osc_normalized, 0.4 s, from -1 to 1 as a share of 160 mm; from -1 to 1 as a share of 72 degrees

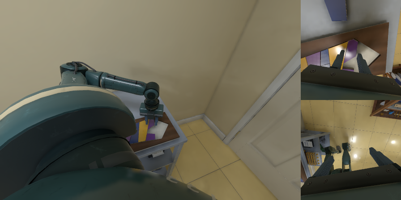R 320 -266 296, 0 0 -100, 0 -100 0, 110. L 313 348 36, 0 0 -100, 70 -72 0, 39. Base. Head 52 40. Camera 82 67 502, 48 60 -64, 78 -62 0

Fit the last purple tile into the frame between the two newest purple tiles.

[0.000, 0.000, 0.000, 0.000, 0.000, 0.000, -1.00, 0.023, 0.066, 0.112, 0.000, 0.000, -0.040, 0.28, 0.000, 0.000, 0.000, 0.000, 0.000]
